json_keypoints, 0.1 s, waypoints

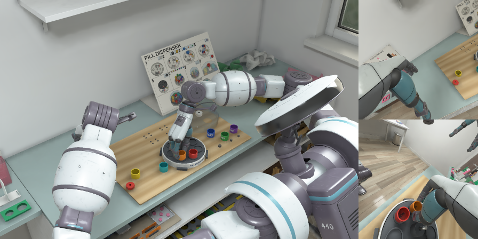R 643 0 69, 0 0 -100, -24 97 0, 17, tips 22 31 153, 23 82 155, 9 55 79. L 613 383 288, 0 0 -100, -100 0 0, 119, tips 22 14 152, 30 -130 154, 6 -130 154. Base. Camera -297 808 1147, 61 -52 -59, -65 -76 0
{"right": {"points": [643.5, 0.0, 189.1, 647.9, -18.2, 69.1, 639.0, 17.7, 69.0], "thumb": [21.6, 31.1, 152.9], "index": [22.9, 81.7, 154.5], "middle": [8.7, 55.2, 79.3]}, "left": {"points": [613.3, 383.3, 408.0, 543.7, 383.3, 288.0, 682.7, 383.4, 287.9], "thumb": [21.5, 13.6, 151.9], "index": [29.9, -129.6, 153.6], "middle": [5.8, -130.1, 154.5]}, "base": [0.0, 0.0, 0.000]}

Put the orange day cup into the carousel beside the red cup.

{"right": {"points": [643.6, 0.0, 186.9, 646.3, -11.2, 66.9, 640.8, 10.7, 66.9], "thumb": [22.4, 40.1, 151.1], "index": [24.3, 73.2, 152.5], "middle": [8.7, 54.8, 79.4]}, "left": {"points": [613.9, 382.8, 407.9, 544.3, 382.7, 288.0, 683.3, 382.8, 287.9]}, "base": [0.6, -0.3, -0.001]}
